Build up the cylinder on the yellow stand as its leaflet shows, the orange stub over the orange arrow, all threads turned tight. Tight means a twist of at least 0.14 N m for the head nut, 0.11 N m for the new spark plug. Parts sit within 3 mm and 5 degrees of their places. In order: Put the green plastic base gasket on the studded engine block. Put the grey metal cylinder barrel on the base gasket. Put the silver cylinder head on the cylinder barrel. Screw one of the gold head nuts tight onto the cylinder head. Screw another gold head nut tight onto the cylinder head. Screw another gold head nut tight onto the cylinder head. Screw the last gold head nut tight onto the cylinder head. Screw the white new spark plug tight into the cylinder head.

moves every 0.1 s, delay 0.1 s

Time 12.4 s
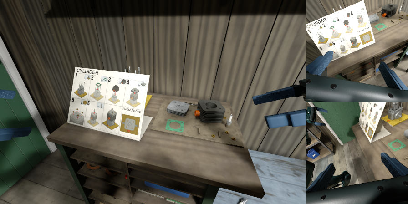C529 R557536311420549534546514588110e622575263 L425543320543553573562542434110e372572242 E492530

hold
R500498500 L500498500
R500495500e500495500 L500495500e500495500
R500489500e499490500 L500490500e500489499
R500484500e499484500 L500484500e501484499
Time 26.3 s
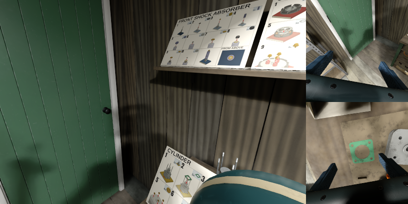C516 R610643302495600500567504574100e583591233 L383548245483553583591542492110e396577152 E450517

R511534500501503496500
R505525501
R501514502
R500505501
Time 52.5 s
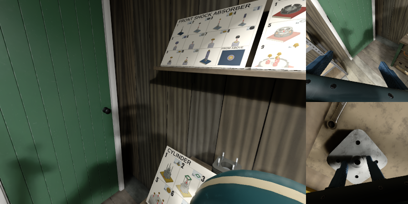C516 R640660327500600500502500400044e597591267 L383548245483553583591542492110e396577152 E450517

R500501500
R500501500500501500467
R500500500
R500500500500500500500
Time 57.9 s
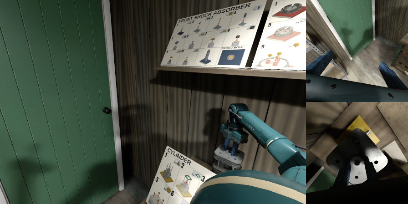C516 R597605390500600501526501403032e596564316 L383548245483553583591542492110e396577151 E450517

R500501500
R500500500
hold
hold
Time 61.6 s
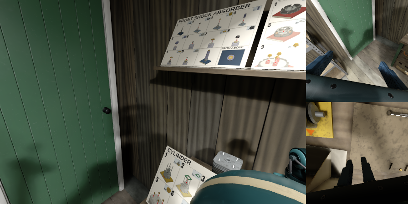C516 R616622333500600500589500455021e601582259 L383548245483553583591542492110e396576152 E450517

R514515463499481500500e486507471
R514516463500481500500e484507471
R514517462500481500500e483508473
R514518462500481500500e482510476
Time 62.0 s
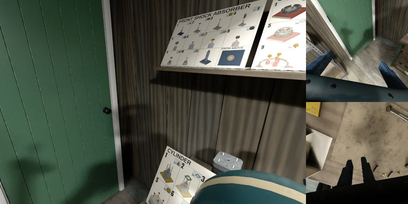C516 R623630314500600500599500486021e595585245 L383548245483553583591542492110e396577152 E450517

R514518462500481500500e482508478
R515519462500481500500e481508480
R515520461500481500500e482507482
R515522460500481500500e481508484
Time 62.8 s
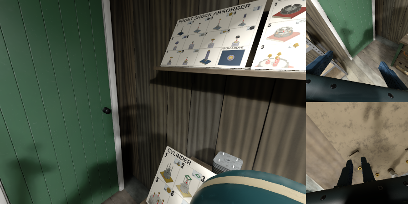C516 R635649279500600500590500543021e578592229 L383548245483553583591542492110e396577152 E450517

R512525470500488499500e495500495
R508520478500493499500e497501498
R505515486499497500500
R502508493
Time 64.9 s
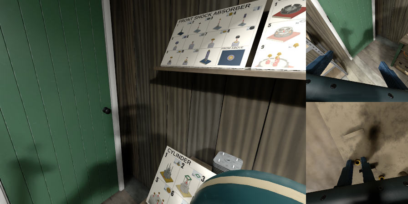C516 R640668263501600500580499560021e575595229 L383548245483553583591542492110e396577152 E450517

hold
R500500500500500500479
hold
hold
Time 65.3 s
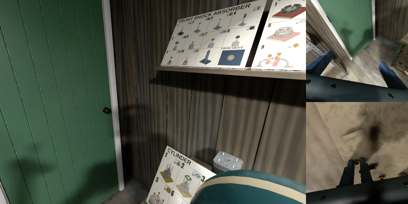C516 R640668263500600500580500560013e575595229 L383548245483553583591542492110e396577152 E450517

hold
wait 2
R500489501500499500500
R499477505500498500500
R495471516500494500500e503494497
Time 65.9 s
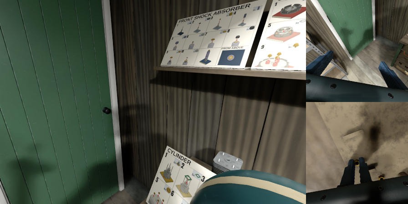C516 R640666264501600500580499560012e575594229 L383548245483553583591542492110e396577152 E450517

R491471529500489500500e506496502
R489471540500486500500e508501509
R488472544500485501500e510506516
R487474545500484501500e513504518
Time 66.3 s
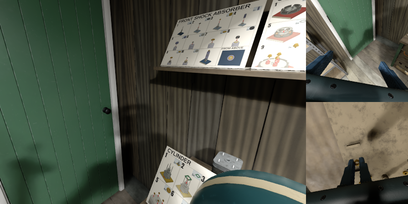C516 R637653275501600500570499571012e577592229 L383548245483553583591542492110e396577152 E450517

R487475545499483500500e517498519
R487476546500483500500e520495521
R487477546500483501500e520495523
R487478547500482501500e521494527
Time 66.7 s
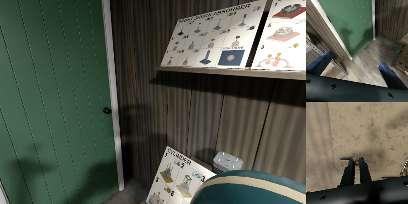C516 R632643293501600500553500585012e585592237 L383548245483553583591542492110e396577152 E450517

R487479547500482500500e520494530
R487479547500482500500e520492532
R487479547500481500500e519491535
R487479547500481500500e517490537
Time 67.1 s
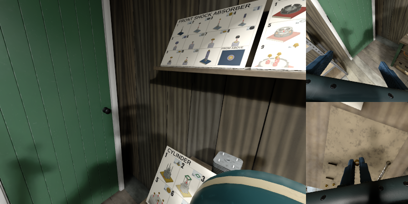C516 R627633314500600500528500596012e594589250 L383548245483553583591542492110e396577152 E450517

R487479548501482500500e515489539
R487480548501482500500e513487541
R487481548500482500500e510486543
R487482548500482500500e507485544
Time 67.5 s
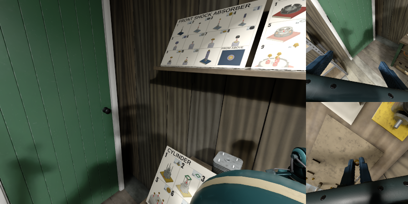C516 R621623338500600500496500600012e601584267 L383548245483553583591542492110e396577152 E450517

R486482549500482500500e504484545
R487482549501483500500e501483546
R487482549501484500500e498481546
R486484549500485500500e494480546
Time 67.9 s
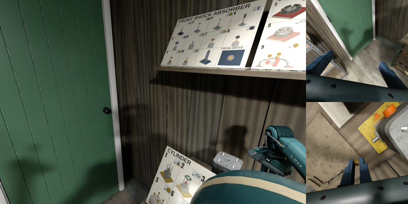C516 R616615360500600500469500595012e604577288 L383548245483553583591542492110e396577152 E450517

R486486549500486500500
R488489544501488500500
R490492539501490499500
R492499529501494500500
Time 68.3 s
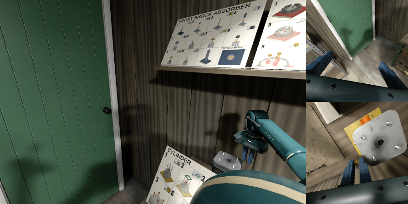C516 R611609379500600499451500587012e600567308 L383548245483553583591542492110e396576151 E450517

R495504518501498500500
R498506508
R499505502
R500504500
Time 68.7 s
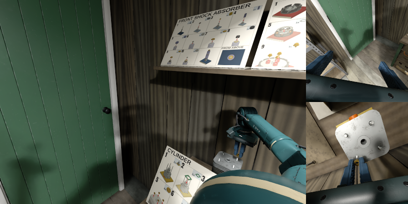C516 R608609390501600500445500583012e597563316 L383548245483553583591542492110e396576151 E450517

R500503500
hold
hold
hold
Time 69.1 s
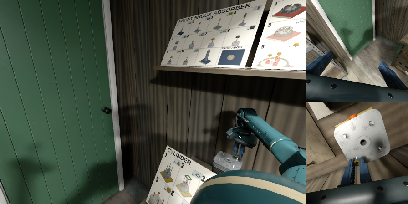C516 R608610390500600501445500583012e596564316 L383548245483553583591542492110e396576152 E450517

R501502500
R501504500
R500504500
R500503500
R500502500
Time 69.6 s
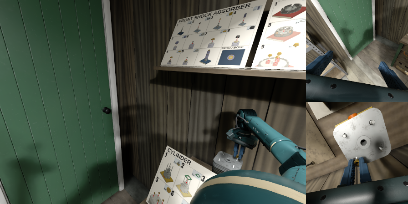C516 R608612390500600501445500583012e596564316 L383548245483553583591542492110e396576152 E450517

R500502500
R500502500
R500502500
R500503500
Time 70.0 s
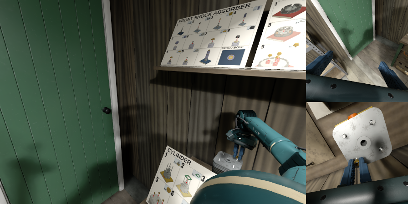C516 R608612390500600501445500583012e596564316 L383548245483553583591542492110e396576152 E450517

R500504500
R501504500
R501503500
R501503500
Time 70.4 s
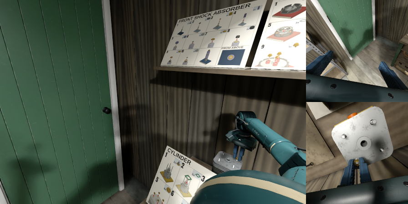C516 R608614390500600501445500583012e596564316 L383548245483553583591542492110e396576152 E450517

R501503500
hold
hold
R501502500500522500500
R501501500500544500500
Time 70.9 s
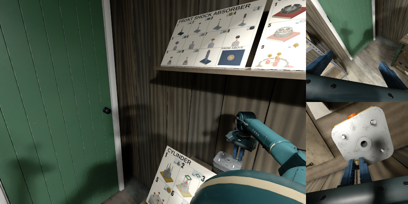C516 R608614390500600501445500583012e596565316 L383548245483553583591542492110e396576152 E450517

R501501500500552500500
R501501500500553500500
R501501500500553500500
R501501499500552500500
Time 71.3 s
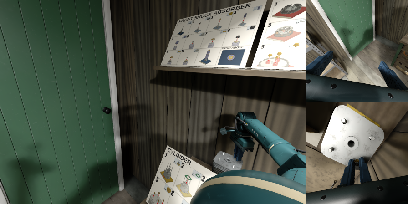C516 R608614390500600501515499599012e596566316 L383548245483553583591542492110e396576152 E450517

R501501499500552500500
R501501499500552500500e496508502
R501501499500552500500
R501501499500552500500
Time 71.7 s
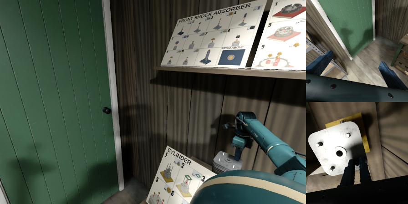C516 R608615390500600501575499567012e595568317 L383548245483553583591542492110e396576151 E450517

R500501499499552500500
R500501499499552500500
R500501499500552500500
R500501499500552500500
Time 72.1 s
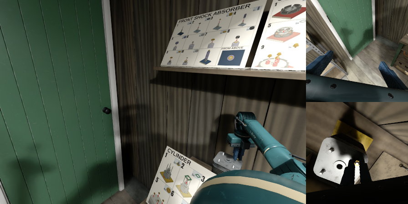C516 R608615391501600500600499494012e593571317 L383548245483553583591542492110e396577152 E450517

R500501499500553501500e494510502
R500501499500553501500
R500500499500553500500
R500501499500552500500e499502500
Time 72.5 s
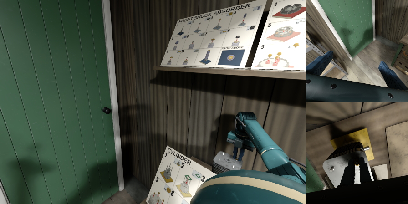C516 R608615390500600500557500418012e591574318 L383548245483553583591542492110e396577152 E450517

R499501499500552500500
R499501499500552500500e500501499
R499501500501552501500
R500501500501552501500e502499499
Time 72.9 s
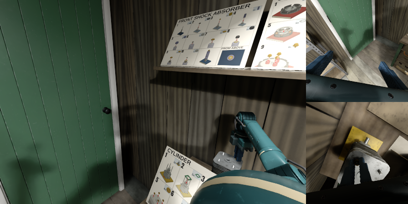C516 R608615390501600500481500402012e590575319 L383548245483553583591542492110e396577152 E450517

R500501500500552500500
R500501500500552500500
R500500500500552500500
R500500501500549500500
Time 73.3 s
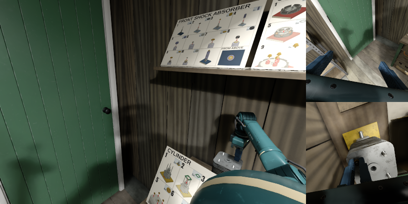C516 R608615390500600500417501444012e590576319 L383548245483553583591542492110e396577152 E450517

R500500501501531500500
hold
hold
R500500501500500500500
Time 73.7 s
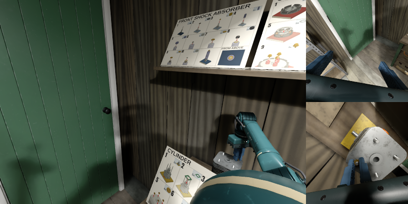C516 R608615390500600500401500489012e589577320 L383548245483553583591542492110e396577152 E450517

hold
hold
R500500501500500500510
R500500501500500500508
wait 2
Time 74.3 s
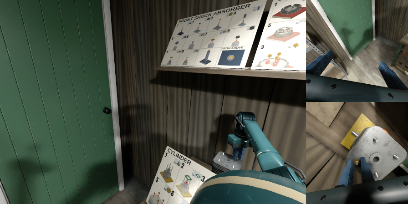C516 R608615390500600500401500489020e588577320 L383548245483553583591542492110e396577152 E450517

R500500499500496500500
R500500500500477500500
R500500500500457500500
R500500500500449500500
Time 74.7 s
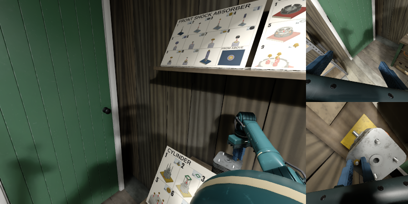C516 R608615390500600500403500474020e589577319 L383548245483553583591542492110e396577152 E450517

R500500500500448500500
R500500500500447500500
R500500500500447500500
R500500500500448500500
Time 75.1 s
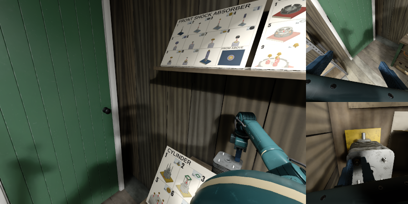C516 R608615390500600500451500413020e592573318 L383548245483553583591542492110e396577152 E450517

R500500500500447500500
R500500500500448500500
R500500500500447500500
R500500500500447500500
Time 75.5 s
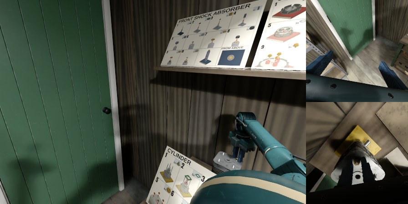C516 R608615390501600500528500404020e594570317 L383548245483553583591542492110e396577152 E450517

R500500500500447500500
R500500500500448500500
R500500500500448500500
R500500500500447500500
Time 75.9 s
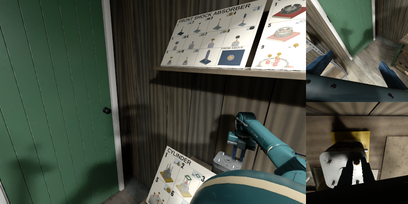C516 R608615390500600500589500454020e595568316 L383548245483553583591542492110e396577152 E450517

R500500500499447500500
R500500500500447500500
R500500500500447500500
R500500500500447500500
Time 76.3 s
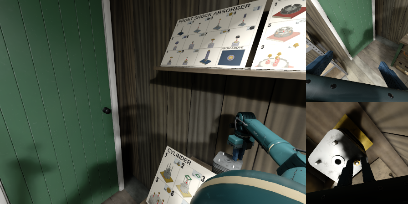C516 R608615390501600500597499522020e596565316 L383548245483553583591542492110e396577152 E450517

R500500500500448500500e499503502
R500500500500447500500
R500500500499447500500
R500500500499447500500
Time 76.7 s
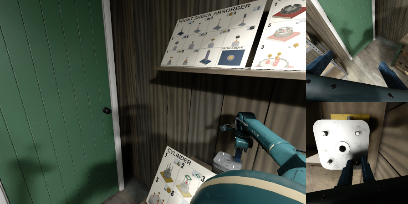C516 R608615390501600501543499590020e596565316 L383548245483553583591542492110e396577152 E450517

R500500500500447500500e499503500
R500500500500447500500
R500500500500451500500e500502499
R500500500500469500500
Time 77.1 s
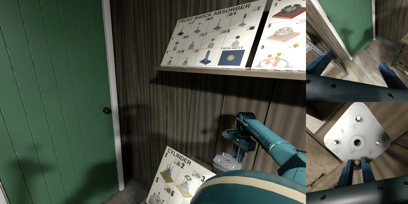C516 R608615390501600500464500593020e596565316 L383548245483553583591542492110e396577151 E450517

hold
hold
R500500500500500500480
hold
